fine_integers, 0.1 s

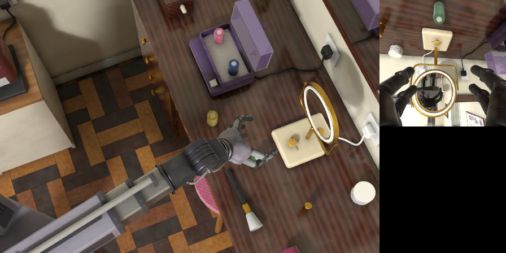R 474 639 996, 42 63 -66, -83 56 0, 95, tips 18 -56 147, 18 56 147, -18 56 147, -18 -56 147. Camera 530 106 2505, -15 31 -94, 92 40 -2
47406,63926,99635,-11018,20669,5014,9531,1842,-5561,14672,1842,5569,14662,-1842,5571,14662,-1842,-5570,14662

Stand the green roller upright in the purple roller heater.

47414,63936,97049,-10947,20537,5084,9579,1842,-5635,14619,1842,5553,14664,-1842,5553,14664,-1842,-5554,14664
